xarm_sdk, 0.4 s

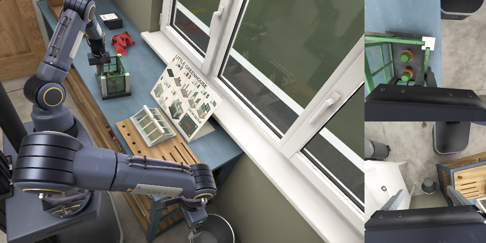R 361 -391 1106, 0 0 -100, 0 100 0, 110. L 327 559 893, 0 0 -100, -100 4 0, 5. Base. Camera 141 -576 1845, 38 53 -76, 90 -42 16
right.set_servo_cartesian([361.3, -390.6, 1106.5, -179.9, -0.1, -180.0])
right.set_gripper_position(850)
left.set_servo_cartesian([326.8, 559.2, 893.0, -179.9, 0.0, -92.2])
left.set_gripper_position(41)
base.move(0.0, 0.0, 0.0)

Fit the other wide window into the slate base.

right.set_servo_cartesian([361.0, -391.3, 1106.1, -180.0, -0.1, -180.0])
left.set_servo_cartesian([326.9, 558.7, 891.0, -179.9, 0.0, -92.2])
left.set_gripper_position(172)
base.move(0.0, 0.1, 0.0)
